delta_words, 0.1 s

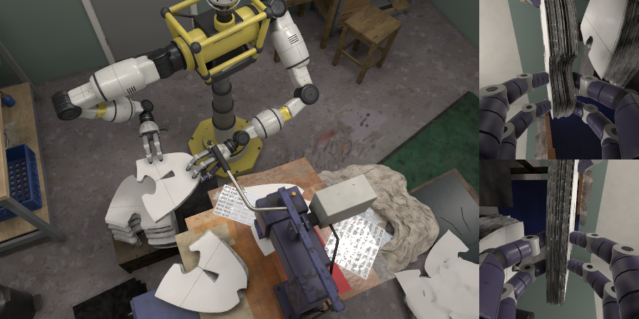R -478 1827 1003, 27 20 -94, 10 -98 -18, 31, tips 30 -27 234, 29 30 233, -29 27 233, -29 -30 233. L -256 1829 919, -79 18 -59, 16 98 8, 31, tips 30 27 232, 29 -29 234, -29 -26 233, -29 30 234. Camera 2559, 0 88 48, 100 0 0

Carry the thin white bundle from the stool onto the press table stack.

R left 18 up 29 near 11 tipnear 2 tipleft 1 close 15t499515494i501474489m501481493r501522492 L left 16 up 29 near 10 tipnear 2 tipright 1 close 15t500489496i500528488m500520492r500473490
